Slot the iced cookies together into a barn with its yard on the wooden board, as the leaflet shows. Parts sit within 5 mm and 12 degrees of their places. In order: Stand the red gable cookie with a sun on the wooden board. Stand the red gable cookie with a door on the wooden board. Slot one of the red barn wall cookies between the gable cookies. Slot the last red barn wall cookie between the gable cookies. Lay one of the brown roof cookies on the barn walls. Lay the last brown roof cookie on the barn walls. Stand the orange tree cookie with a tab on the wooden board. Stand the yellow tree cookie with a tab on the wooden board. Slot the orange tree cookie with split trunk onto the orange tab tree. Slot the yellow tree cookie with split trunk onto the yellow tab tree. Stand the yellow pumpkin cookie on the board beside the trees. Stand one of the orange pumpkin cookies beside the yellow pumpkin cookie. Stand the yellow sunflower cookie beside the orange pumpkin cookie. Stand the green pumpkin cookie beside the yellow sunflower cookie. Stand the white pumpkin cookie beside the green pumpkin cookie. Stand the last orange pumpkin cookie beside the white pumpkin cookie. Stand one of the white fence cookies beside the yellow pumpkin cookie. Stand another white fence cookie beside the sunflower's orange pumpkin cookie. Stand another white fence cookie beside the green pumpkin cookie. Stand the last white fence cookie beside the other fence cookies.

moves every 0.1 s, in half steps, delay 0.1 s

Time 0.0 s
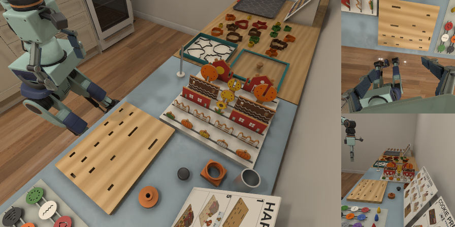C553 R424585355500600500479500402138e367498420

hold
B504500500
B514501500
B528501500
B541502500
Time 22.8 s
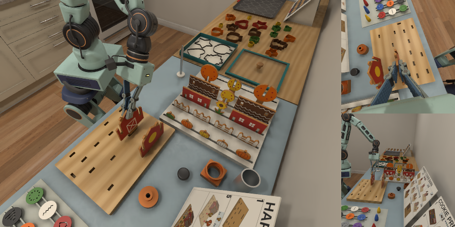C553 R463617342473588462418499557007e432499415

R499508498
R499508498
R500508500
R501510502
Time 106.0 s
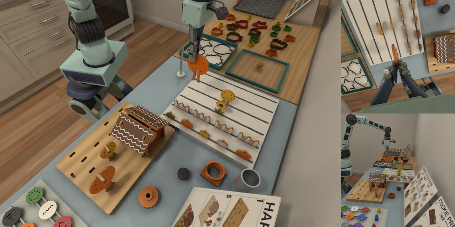C553 R521592387500600501443501418007e437503407

R435490416
R431488413
R432490415
R434490414e477500488
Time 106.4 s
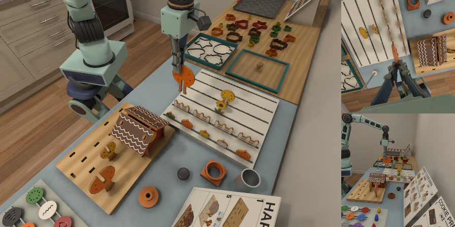C553 R505589366500600501443501418007e430501408

R434490414
R433490417
R435488416
R435488416
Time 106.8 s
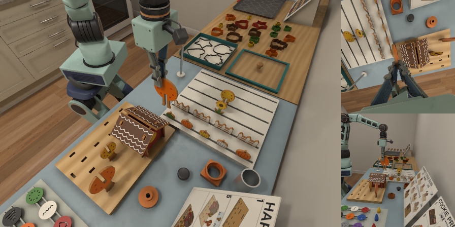C553 R492587350500600501443501418007e426501406

R434490414
R432490415
R434490414
R434490414
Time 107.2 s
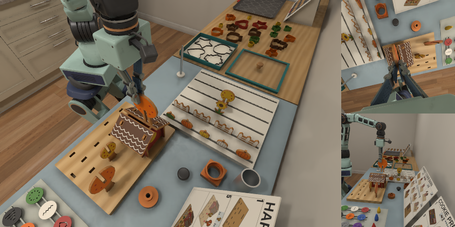C553 R476584329500600501443501418007e424503399

R435490416e481518453
R437490419
R439492422
R444494427
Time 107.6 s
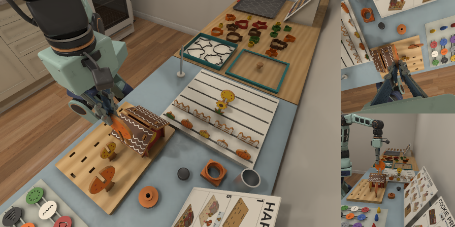C553 R463582312500600501443501418007e420507389

R446498430
R453502437
R458508446
R468514459
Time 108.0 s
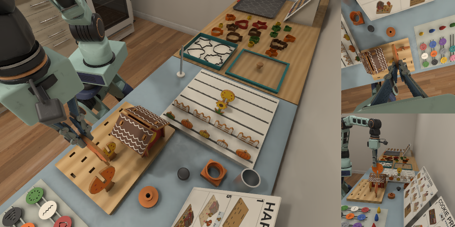C553 R451582296500600501443501418007e418513379

R480520475
R494518490
R499514498
R500508500
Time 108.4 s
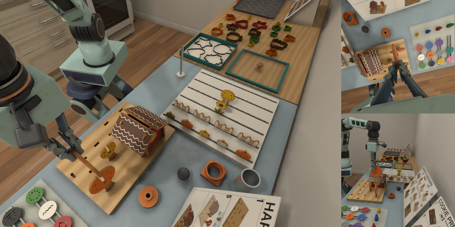C553 R447586291500600501443501418007e417516374

hold
hold
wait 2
R500508500
R500520500
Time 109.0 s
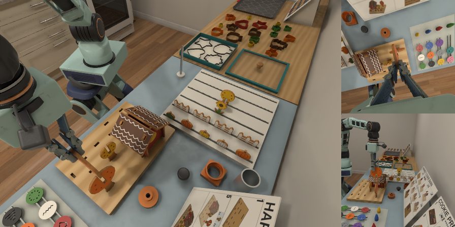C553 R447587291500600500443500418007e417516374

R498530501
R500534500
R500536500
R500536500
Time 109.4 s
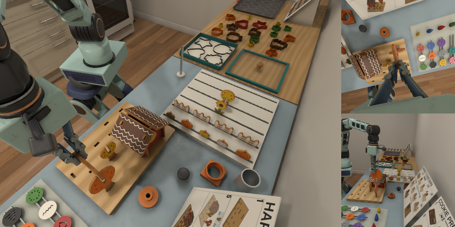C553 R447591291500600500443500418007e417516374

R500536500
R500534500e491506494
R500536500
R500536500
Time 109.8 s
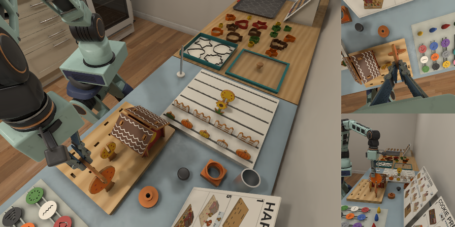C553 R447599291500600500443500418007e416517373

R500536500
R500536500
R500536500
R500536500
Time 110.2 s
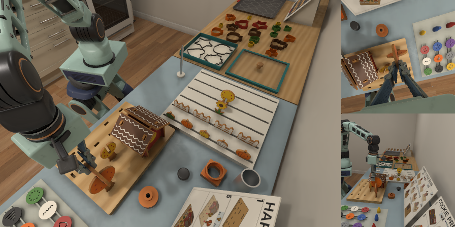C553 R447608291500600501443500418007e416519371

R500536500
R500534500
R500530500
R500524500
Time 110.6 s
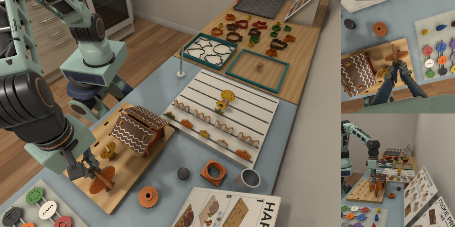C553 R447616291500600500443500418007e416520369

hold
R500504500500500500505
hold
hold
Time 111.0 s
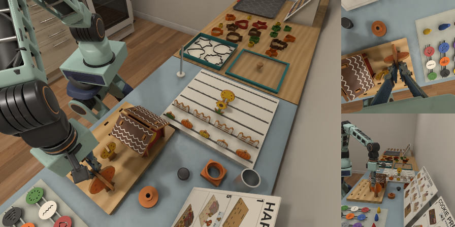C553 R447619291500600500443500418009e416521369

hold
hold
hold
hold
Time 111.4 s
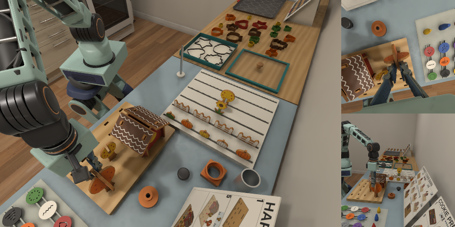C553 R447619291500600500443500418012e416521369

R500484500500500500510
R500464500
R500440500
R502422503
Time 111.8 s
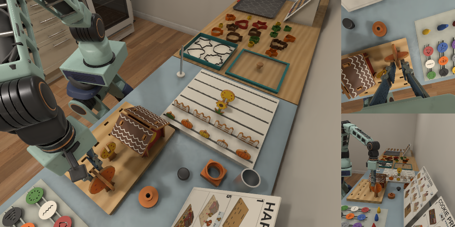C553 R447617291500600500443500418020e416520370

R517424516
R537438529
R561466547
R578492563e519478531
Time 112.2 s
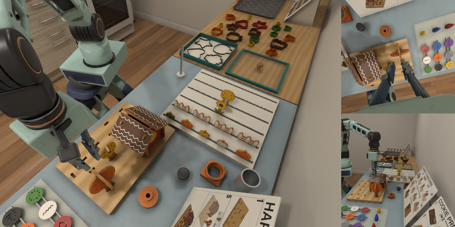C553 R451600294500600500443500418022e418516375

R584508568
R584510568
R586512569
R585514567
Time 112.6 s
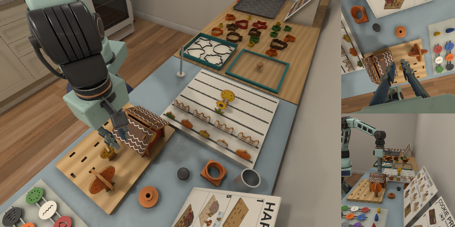C553 R468600309500600500443500418022e423511382

R585514567
R586514569
R583514567
R585514567
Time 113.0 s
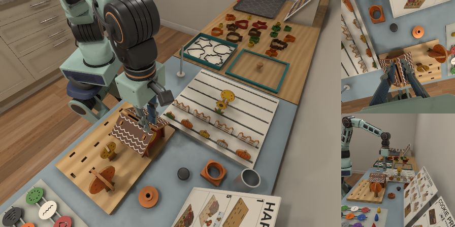C553 R487603324499600500443500418022e430509386

R586514569
R584514568e531508500
R584514568
R584514566501500497500
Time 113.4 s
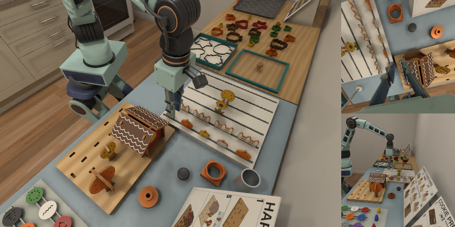C553 R505606339499600500443500418022e437510388

R585514567
R583514567
R585514567
R583514567
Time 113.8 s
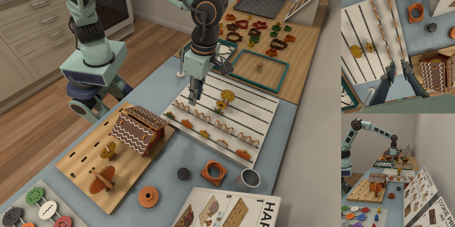C553 R524609353500600500443500418022e447514388

R582514565502500499500
R577514561
R572516557
R564518552
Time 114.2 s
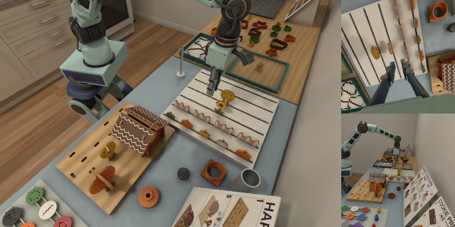C553 R541613367499600501443501418022e460519390

R561520550
R554522542
R537524529
R523524519
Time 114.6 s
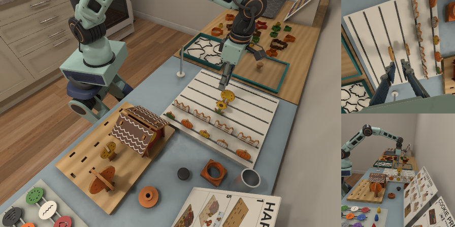C553 R554617378499600501443501418022e470526393

R510514508
hold
hold
hold
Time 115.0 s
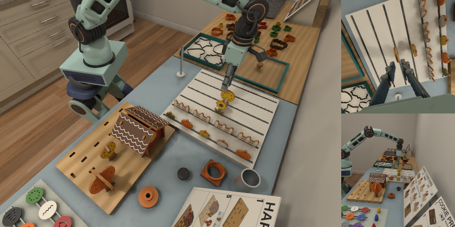C553 R557620380500600501443501418022e473528393

hold
R501512502
R503526501e504510491
R502544499e507516489
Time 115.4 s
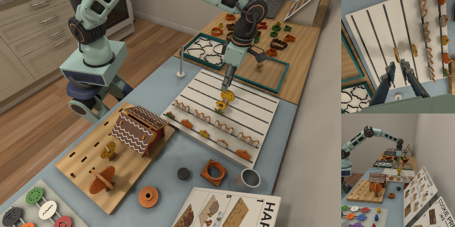C553 R557622381500600501443501418022e473528393

R500552500e508516490
R500546500
R500530500
R499516498
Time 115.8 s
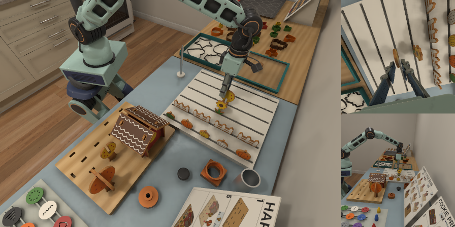C553 R557631381500600501443501418022e475532391

hold
R500500500
R500498500500498500485
hold
R500500500
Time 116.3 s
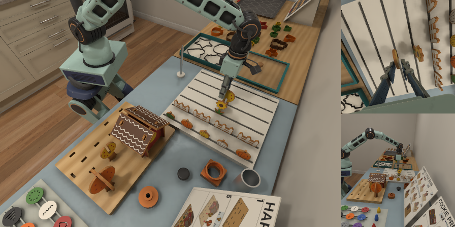C553 R557633381500600501444501417022e475532391

hold
hold
hold
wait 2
R500486500
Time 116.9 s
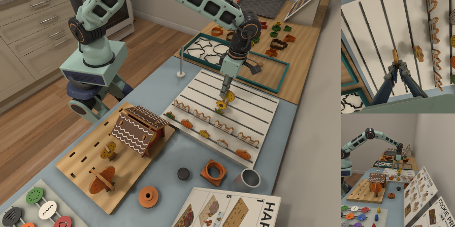C553 R557633380500600501444501417007e475532391

R500468500
R497442499
R491424496
R479412489
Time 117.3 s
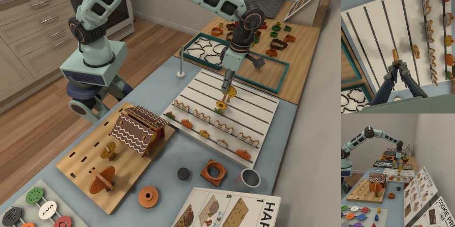C553 R557626381500600501444501417007e474530392

R467410480
R449418470
R432432462
R419452455e431456495
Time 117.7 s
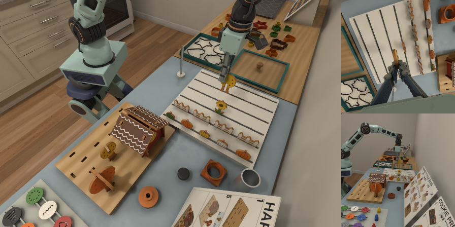C553 R550607376500600501444501417007e465521394

R414468451e431460498
R410480447e432464504
R408488448499502503500e437470508
R408494448
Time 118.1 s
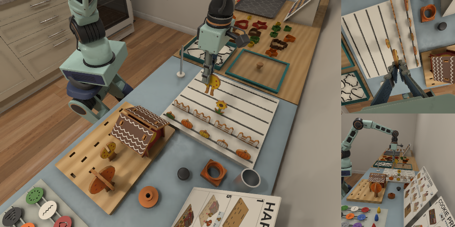C553 R529599365501600501444501417007e450512394

R408494448
R407494447
R407494447
R408494448
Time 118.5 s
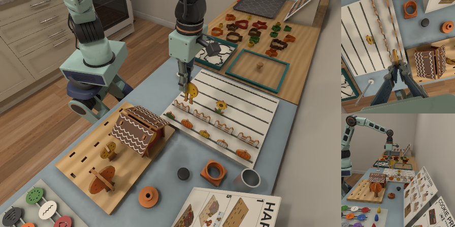C553 R509597353501600501443501418007e437506397

R406494449
R405494448
R407494447
R407492447
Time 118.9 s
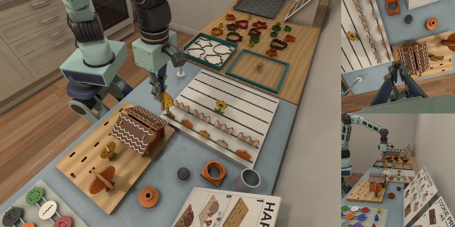C553 R489596342501600501443501418007e429503400

R408494448
R412494451
R412494451
R417498452
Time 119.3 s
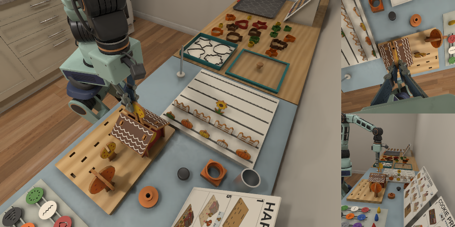C553 R469595331501600501443501418007e423502402

R421502454e477502488
R428508459e477504486
R433512463
R443522467
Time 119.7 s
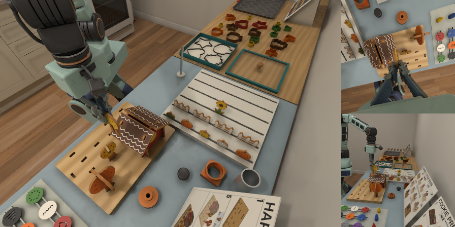C553 R453596321501600501443501418007e418502399

R456530473498500501500
R471534483
R487530494
R497522499
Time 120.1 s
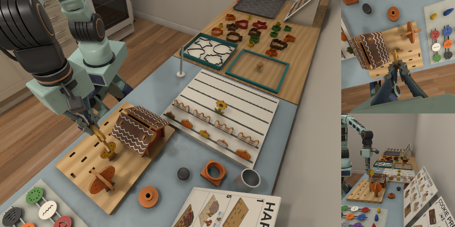C553 R444602316500600500443501418007e416504395

R500514500
R500506500
hold
hold
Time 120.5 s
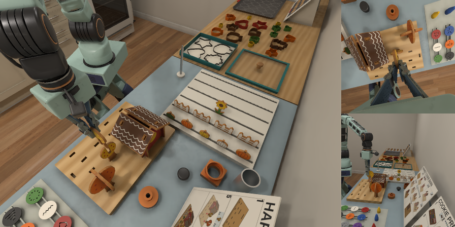C553 R444605316500600500443500418007e416504394

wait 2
R502510499
R503520501
R503528501
R500532500
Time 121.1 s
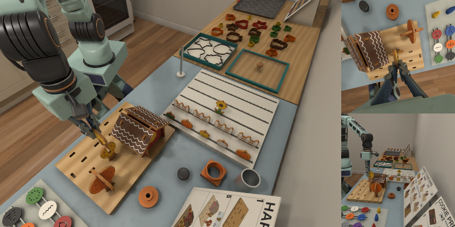C553 R444607316500600500443500418007e416505394

R500536500
R499536498
R500536500
R498536501
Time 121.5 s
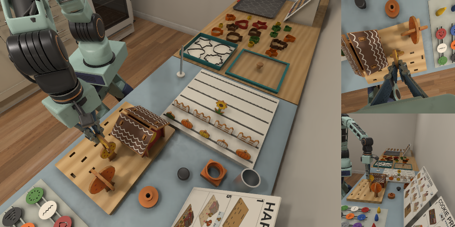C553 R445613317500600500443500418007e417506391

R500536500
R500534500
R500534500
R500534500
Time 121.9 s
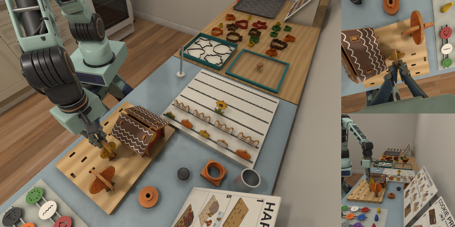C553 R444622317500600500443500418007e417508387

R500532500
R500526500
R500514500
R500504500500500500505e493502497
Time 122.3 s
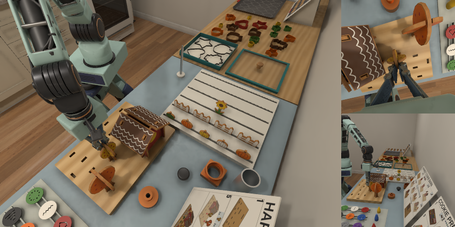C553 R444629317500600500443500418007e417509384

hold
hold
hold
hold
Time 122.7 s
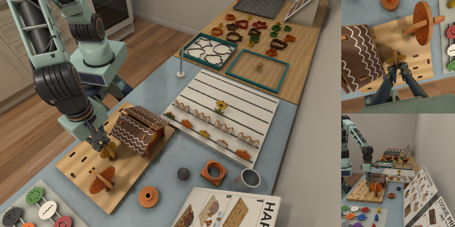C553 R444630317500600500443500418012e416510384

hold
R500484500500500500510
R500464500
R500440500
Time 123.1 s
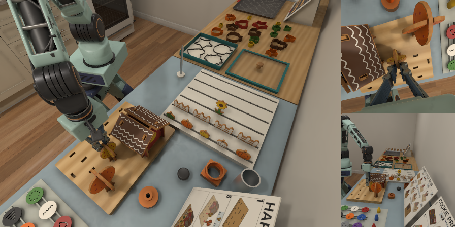C553 R444629317500600501443500418012e416509384

R501422502
R512416504
R529418506
R559440513
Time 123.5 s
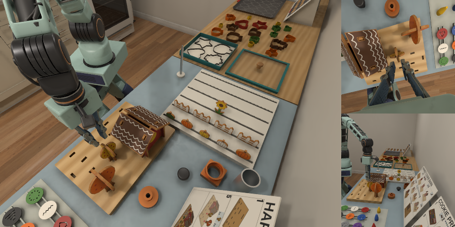C553 R445613317500600500443500418022e417505392

R589464519
R605486523
R605498523
R605504523e529512478
